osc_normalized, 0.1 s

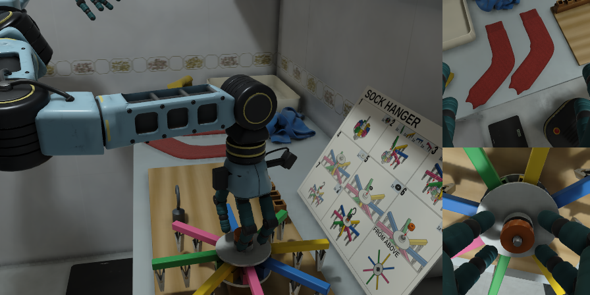R 303 -588 926, -1 0 -100, -12 -99 0, 36, tips 18 -26 131, 19 26 131, -19 26 131, -19 -26 131. L 386 182 1204, 55 -41 -73, -67 -73 -9, 112, tips 19 66 131, 19 -66 131, -19 -66 131, -19 66 131. Base. Camera -55 -1053 1339, 51 75 -41, 83 -56 0

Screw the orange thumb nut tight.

[0.000, 0.000, 0.000, 0.000, -0.003, 0.332, 0.34, 0.000, 0.000, 0.000, 0.000, 0.000, 0.000, 0.000, 0.000, 0.000, 0.000, 0.000, 0.000, 0.000, 0.000, 0.000, 0.000, 0.000, 0.000, -1.00, 0.000, 0.000, 0.000, 0.000, 0.000, 0.000, 0.000, 0.000, 0.000, 0.000, 0.000, 0.000, 0.000, 0.000, 0.000]
